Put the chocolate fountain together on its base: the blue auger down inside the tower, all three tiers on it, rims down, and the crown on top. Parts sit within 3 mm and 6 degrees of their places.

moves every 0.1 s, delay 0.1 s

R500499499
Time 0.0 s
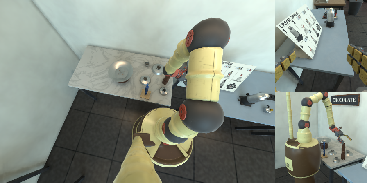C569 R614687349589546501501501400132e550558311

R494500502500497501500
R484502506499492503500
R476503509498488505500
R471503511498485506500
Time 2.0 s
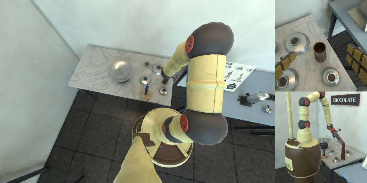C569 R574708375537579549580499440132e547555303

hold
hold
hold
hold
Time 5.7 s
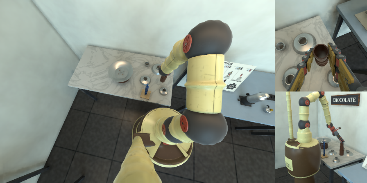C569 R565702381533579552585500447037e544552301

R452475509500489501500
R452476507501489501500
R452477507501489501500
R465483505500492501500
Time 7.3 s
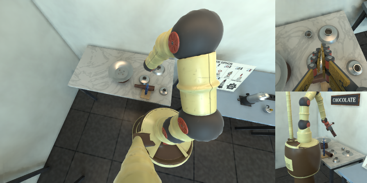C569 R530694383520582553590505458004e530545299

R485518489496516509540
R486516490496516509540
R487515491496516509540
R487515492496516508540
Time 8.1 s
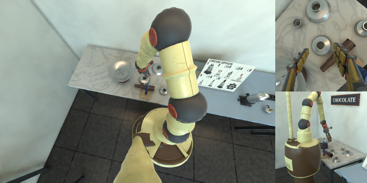C569 R517710375520593532556516419074e520552311

R489512492496516508500
R489513493496516508500
R489514493496516508500
R488514492495517508500
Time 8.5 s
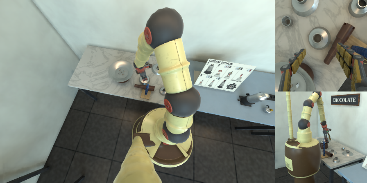C569 R511716373516596522532516407086e518555316

R488514491495517507500
R487514491495516507500
R486515491495516507500
R485517490495516508500
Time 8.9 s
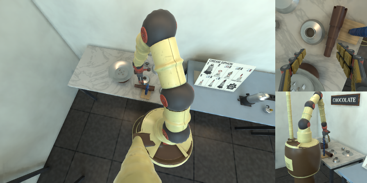C569 R505723369510599511506511401086e515559322

R484518490494515507500
R486516491495512506500
R488512493496508504500
R494506495
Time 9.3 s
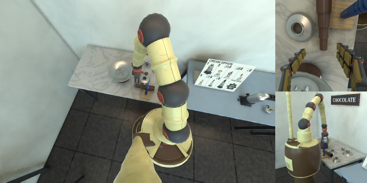C569 R498731366502600502482502402086e513565327

hold
R501498498500500501500
hold
hold
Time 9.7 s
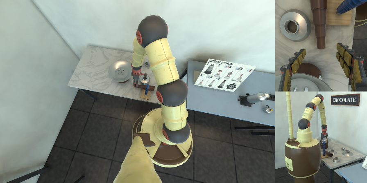C569 R496733365501600500479500402086e512567328

R501509500500500500480
R502520500
R502532500500499500500
R502539500
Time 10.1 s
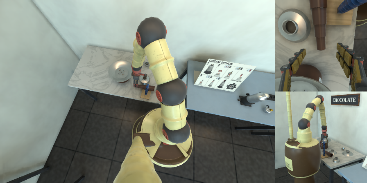C569 R496738365501600500479500402086e511570331

R502539499
R501533499501499501500
R501523498
R501515498
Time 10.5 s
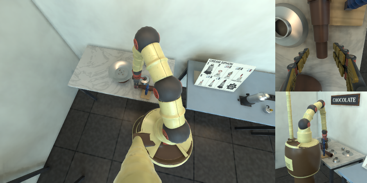C569 R497754365500600499481499402066e509584338

R500509500
R501508499
hold
R501500499
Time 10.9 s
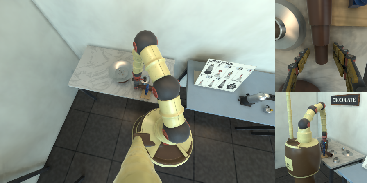C569 R497760365500600500481500402066e508590340

hold
R501498498500500500460
R501498499500500500460
R501498499500500500460
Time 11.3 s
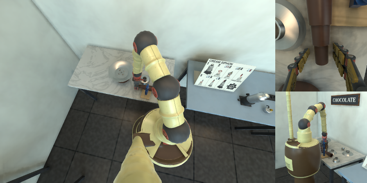C569 R497761365500600500481500402066e508590340

hold
hold
R500499499500500500460
R500499500500500500460
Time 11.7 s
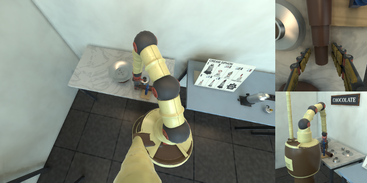C569 R497761365500600500481500402055e508590340

R501498500501500500460
R501498499501500500460
R501498499500500500490
R501498499500500500490
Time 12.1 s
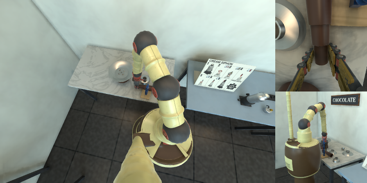C569 R497761365500600500481500402037e507590340

R501498499500500500490
hold
hold
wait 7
R501487499
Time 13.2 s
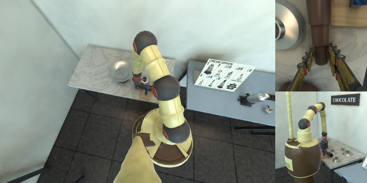C569 R497761365500600500481500402036e507590340

R502475499
R504466499
R506464499499501499500
R510465503499504499500
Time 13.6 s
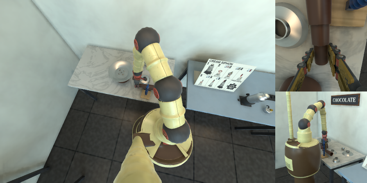C569 R498752364500600501481501402036e510582337

R514468508499507499500
R518471511500510500500
R521474512500512499500
R522477511500513499500
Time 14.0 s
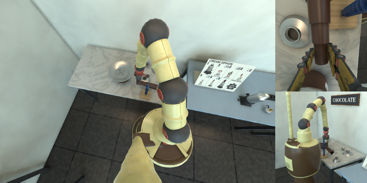C569 R503739368499600500471500404036e516572333

R521479509499513499500
R522481508500513499500
R522482506500513499500
R522483504500513499500
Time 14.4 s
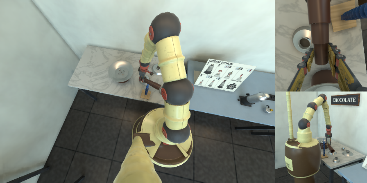C569 R512731372499600500452500412036e524566331

R523484502499514499500
R524485499499514499500
R525485496500514499500
R527485491500514499500
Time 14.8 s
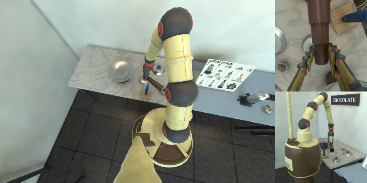C569 R521725374499600500435500424036e531561328

R527484487499514499500
R527486482499512499500
R525488478499510499500
R522490474499506499500
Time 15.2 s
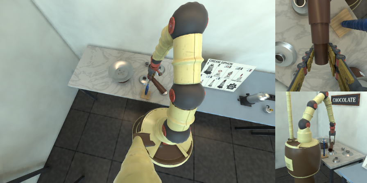C569 R534719368499600501420500440036e540553322

R521491471
R520495470498501499500
R519497472
R516499477
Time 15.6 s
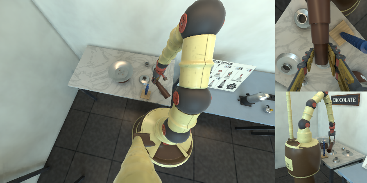C569 R542716357499600501417500444036e544550318

R512499482499500499500
R507499491
hold
R500498499
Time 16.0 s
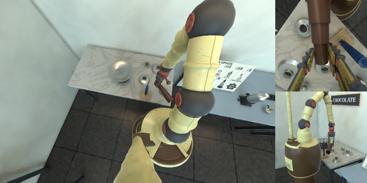C569 R547717350499600501417500444036e547548316

hold
R500498499499500499500
Re500500507
hold
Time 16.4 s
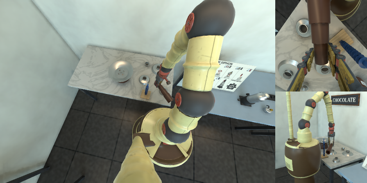C569 R546717350500600501417500444036e546549316

hold
R496492508501499500500
R489486518505498500500
R481479529510498500500
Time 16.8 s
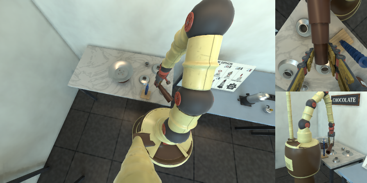C569 R546716352500600502417501444036e546548316

R476476535514499500500
R474473535516501501500
R474473532517502503500
R475474528517503505500
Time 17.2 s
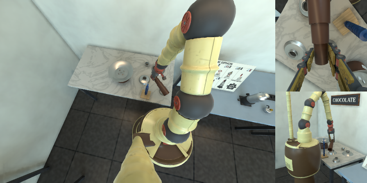C569 R536707366499598521418511444036e541543309

R476475525517504506500
R475476521517504506500
R475476519516503507500
R475477517516501508500
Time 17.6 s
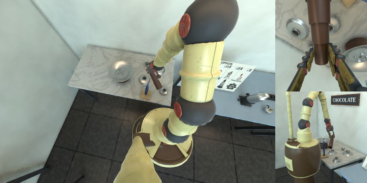C569 R524697378493588547414518453036e537540303

R474477515516499509500
R474478513514496511500
R473479512513494511500
R474480510513492511500
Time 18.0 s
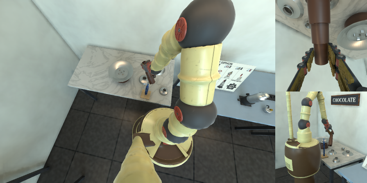C569 R513688385480573566411516456036e535540301

R474481508512491512500
R474482507510489512500
R473483507509488511500
R473485505508487511500
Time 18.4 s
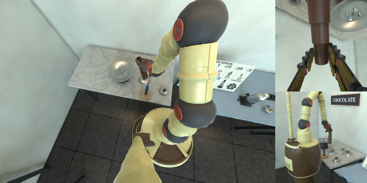C569 R500680389460555574415509447036e535543305

R473486505508486512500
R473487504507485511500
R473488504507485511500
R472490503507485510500
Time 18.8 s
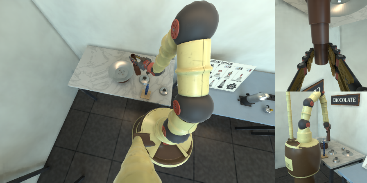C569 R486674392435536567428501430036e536551315

R470492503506484509500
R467493503506484509500
R464496504506484509500
R461502504505484507500
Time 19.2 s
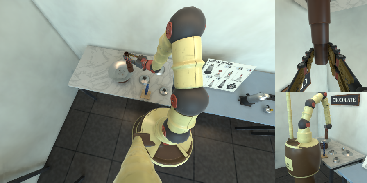C569 R474672394419522555444499417036e535558322

R460508505503486505500
R468515504501490503500
R480520502501494501500
R492520500
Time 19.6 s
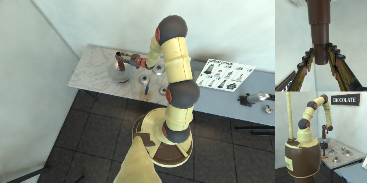C569 R457676396408512538462499408036e529570331

R500517499
R503509499
hold
R501498499
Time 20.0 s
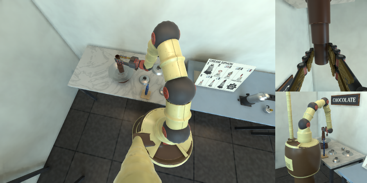C569 R455684396407512536464499407036e527577336

hold
hold
hold
R497502500
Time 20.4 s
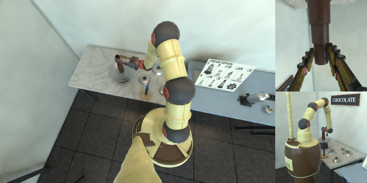C569 R455684396408512536464500407036e527577336

R493506501
R494510500
R499512499
R502512498
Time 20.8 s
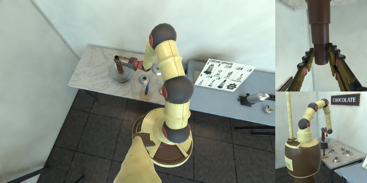C569 R452688397408512536464500407036e525580337

R502510498
R502508498501500501500
R503506498
R504505497501500502500
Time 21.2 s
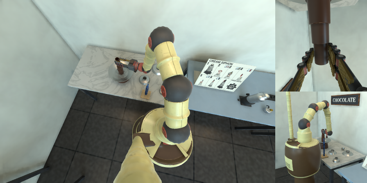C569 R453693396407511536464500407036e525585340

R504503497501500502500
hold
hold
R501498498501500500500
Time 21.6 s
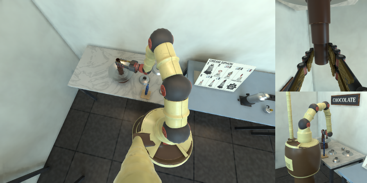C569 R454695396407509536464500407036e525588341

hold
hold
R501499500500500500526
hold
